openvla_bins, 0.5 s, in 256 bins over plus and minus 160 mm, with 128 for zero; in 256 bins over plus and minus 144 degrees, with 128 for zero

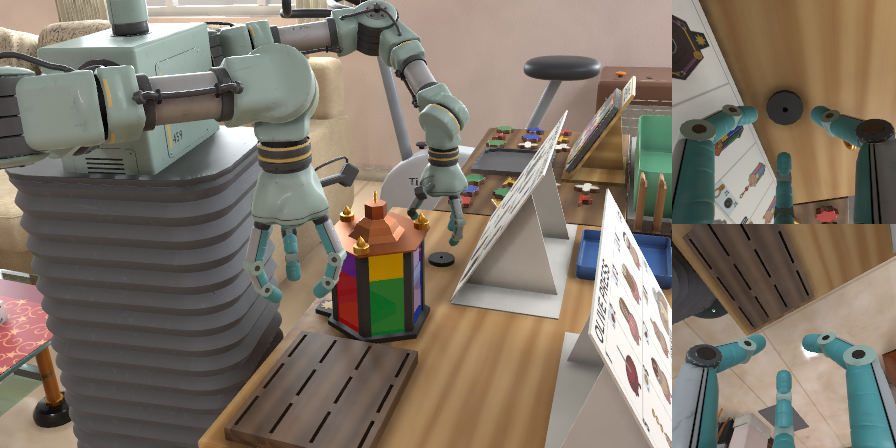R -49 71 831, 5 92 40, 15 39 -91, 44, tips 0 -30 147, 26 15 147, -26 15 147. L 217 15 1402, 5 91 40, -99 0 12, 64, tips 0 40 147, 34 -20 147, -34 -20 147. Base. Camera 1412, -6 -92 -40

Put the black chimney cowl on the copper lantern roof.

128 128 128 128 128 128 80 128 128 128 128 128 128 128 128 128 128 161 143 128 128 128 115 128 128 128 128 128 128 128 128 128 128 128 128
